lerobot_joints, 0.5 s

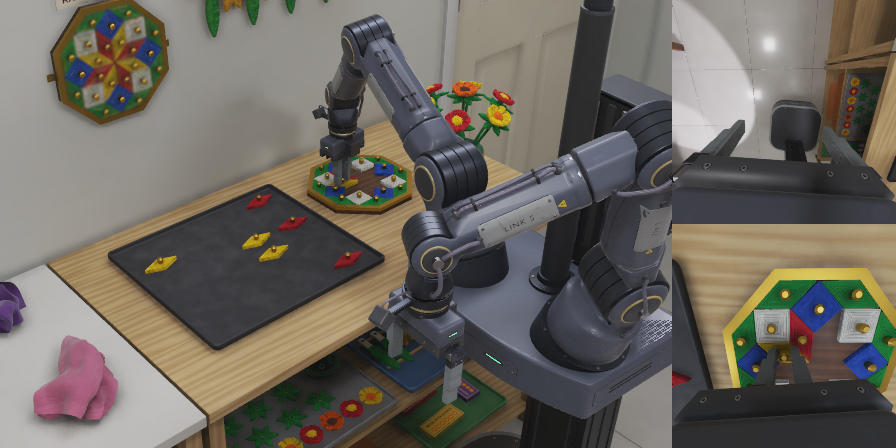R joints 98 43 -10 74 17 45 -34, -59 -705 35, 0 0 -100, -98 -18 0, 19. L joints -16 20 3 102 -22 66 29, 422 140 280, 0 0 -100, 0 -100 0, 110. Torso joints 531. Base. Camera 1109 868 1189, -49 -67 -55, -81 59 0
{"right_j1.pos": 98.0, "right_j2.pos": 42.7, "right_j3.pos": -9.8, "right_j4.pos": 73.7, "right_j5.pos": 16.6, "right_j6.pos": 45.4, "right_j7.pos": -34.2, "right_grip.pos": 17, "left_j1.pos": -16.0, "left_j2.pos": 20.3, "left_j3.pos": 2.7, "left_j4.pos": 102.1, "left_j5.pos": -21.9, "left_j6.pos": 65.9, "left_j7.pos": 29.0, "left_grip.pos": 100, "t1.pos": 530.9, "forward.pos": 0.0, "left.pos": 0.0, "turn_left.pos": 0.0}

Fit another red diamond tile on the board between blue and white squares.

{"right_j1.pos": 97.6, "right_j2.pos": 40.2, "right_j3.pos": -10.2, "right_j4.pos": 74.7, "right_j5.pos": 16.2, "right_j6.pos": 46.9, "right_j7.pos": -33.9, "right_grip.pos": 28, "left_j1.pos": -15.9, "left_j2.pos": 20.3, "left_j3.pos": 2.7, "left_j4.pos": 102.1, "left_j5.pos": -21.9, "left_j6.pos": 65.9, "left_j7.pos": 29.0, "left_grip.pos": 100, "t1.pos": 531.0, "forward.pos": 0.0, "left.pos": 0.0, "turn_left.pos": 0.0}
